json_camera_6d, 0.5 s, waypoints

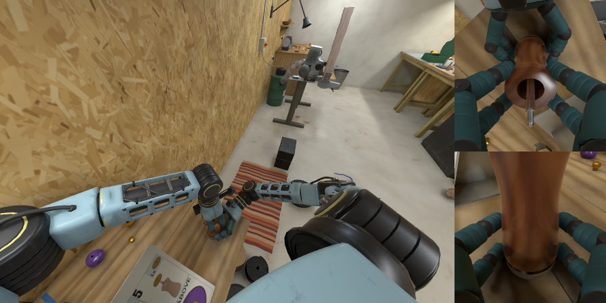R -56 308 600, -74 63 -25, -64 -53 56, 48, tips 19 -32 131, 19 32 131, -19 35 131, -19 -34 132. L -56 236 533, -1 73 68, 51 59 -63, 29, tips 19 23 130, 19 -22 130, -19 -24 130, -19 24 130. Base. Camera 665, 0 -73 -68
{"right": {"position": [-0.056, 0.308, 0.600], "rotation": [-0.223, -0.573, -0.789, -0.638, -0.526, 0.562], "gripper": 0.048, "thumb": [0.019, -0.032, 0.131], "index": [0.019, 0.032, 0.131], "middle": [-0.019, 0.035, 0.131], "ring": [-0.019, -0.034, 0.132]}, "left": {"position": [-0.056, 0.236, 0.533], "rotation": [0.861, -0.339, 0.379, 0.508, 0.591, -0.626], "gripper": 0.029, "thumb": [0.019, 0.023, 0.130], "index": [0.019, -0.022, 0.130], "middle": [-0.019, -0.024, 0.130], "ring": [-0.019, 0.024, 0.130]}, "base": [0.000, 0.000, 0.000]}

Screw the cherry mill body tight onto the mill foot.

{"right": {"position": [-0.056, 0.309, 0.600], "rotation": [-0.222, -0.574, -0.788, -0.639, -0.525, 0.562], "gripper": 0.048, "thumb": [0.019, -0.032, 0.131], "index": [0.019, 0.032, 0.131], "middle": [-0.019, 0.024, 0.129], "ring": [-0.019, -0.023, 0.129]}, "left": {"position": [-0.056, 0.238, 0.535], "rotation": [0.699, 0.498, -0.513, -0.715, 0.481, -0.508], "gripper": 0.014, "thumb": [0.018, 0.013, 0.127], "index": [0.023, -0.004, 0.124], "middle": [-0.015, -0.003, 0.122], "ring": [-0.015, 0.002, 0.122]}, "base": [0.000, 0.000, 0.000]}
